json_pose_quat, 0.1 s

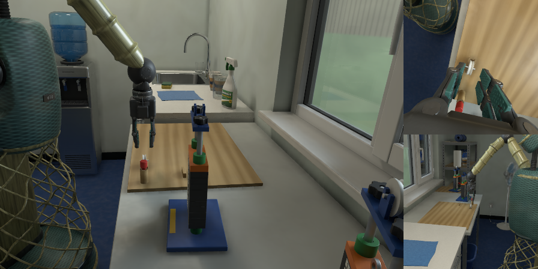R 647 -99 111, 1 0 -100, 91 41 1, 35. Base. Camera 1065 -972 494, -23 91 -35, 97 26 4
{"arm": {"position": [0.647, -0.099, 0.111], "rotation": [0.002, 0.543, 0.840, 0.003], "gripper": 0.035}, "base": [0.000, 0.000, 0.000]}

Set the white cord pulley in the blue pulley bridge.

{"arm": {"position": [0.647, -0.099, 0.097]}}
